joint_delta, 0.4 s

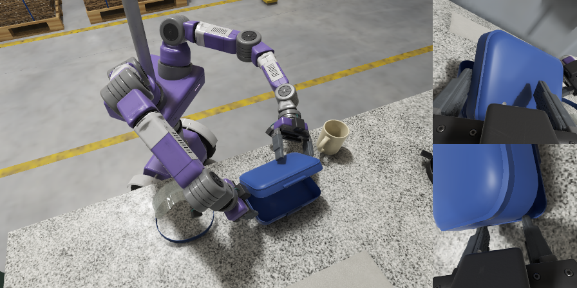R joints 38 41 11 61 9 64 -87, 559 -421 50, 35 41 -84, 76 -65 0, 50. L joints 4 87 65 58 -21 17 -44, 643 -253 103, 37 -91 -18, -83 -41 38, 94. Torso joints 133. Camera 615 -748 741, -25 56 -79, 92 39 -1

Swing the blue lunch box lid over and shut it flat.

R498505497501495496501501 L465483420515544381602500
